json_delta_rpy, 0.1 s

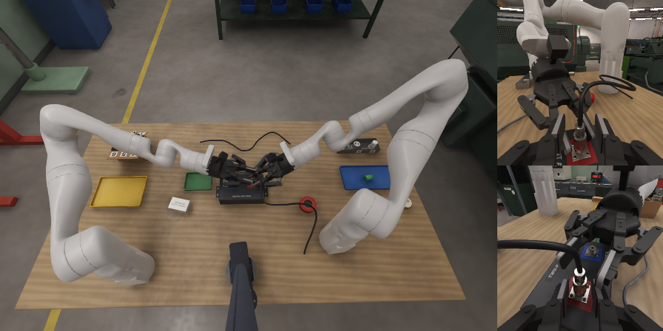R 302 -100 890, -16 87 -47, 98 18 0, 30. L 305 -65 920, -35 -93 -14, -93 36 0, 40. Camera -92 -10 1632, 52 -7 -85, -14 -99 0

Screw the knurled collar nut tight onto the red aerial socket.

{"right": {"position": {"x": -0.5, "y": -2.1, "z": 0.9}}, "left": {"position": {"x": 1.1, "y": 1.7, "z": -0.2}}}
